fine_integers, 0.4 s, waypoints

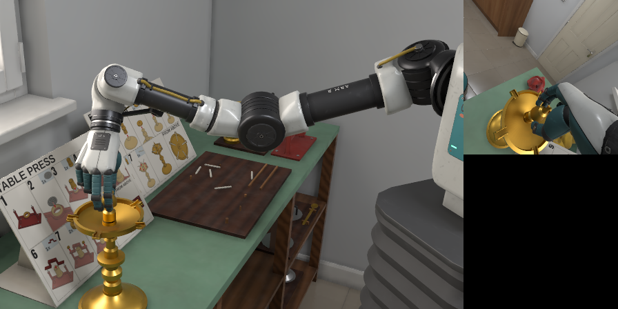R 573 -419 268, 0 0 -100, 49 87 0, 33, tips 15 23 124, 24 71 125, 6 71 126, -10 41 66, -22 39 60. Base. Camera 811 572 834, -42 -81 -41, -90 44 5
57331,-41874,26805,-7999,-30379,-40,3267,1459,2315,12389,2389,7059,12512,599,7104,12551,-995,4070,6595,-2174,3936,5954,0,0,0

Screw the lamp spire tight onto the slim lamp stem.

57151,-41927,26809,-7927,-30371,-4,3270,1466,2309,12391,2367,6988,12518,598,7110,12547,-995,4069,6604,-2156,3938,5963,-12,-11,1
